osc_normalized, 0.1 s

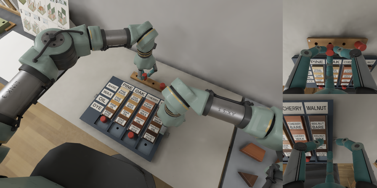R 403 -148 88, 1 0 -100, -64 -77 0, 39, tips 0 -27 146, 24 14 147, -24 14 146. L 607 21 67, 0 0 -100, 36 -93 0, 20, tips 0 19 146, 15 -9 146, -14 -8 146. Base. Camera 212 -118 655, 43 17 -88, 34 -94 -2

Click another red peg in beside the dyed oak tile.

[0.076, -0.108, -0.002, -0.002, 0.007, 0.000, 0.45, 0.000, 0.000, 0.000, 0.000, 0.000, 0.000, 0.000, 0.000, 0.000, -0.084, 0.009, 0.032, 0.000, 0.000, 0.000, 0.93, 0.000, 0.000, 0.000, 0.000, 0.000, 0.000, 0.000, 0.000, 0.000, 0.000, 0.000, 0.000]
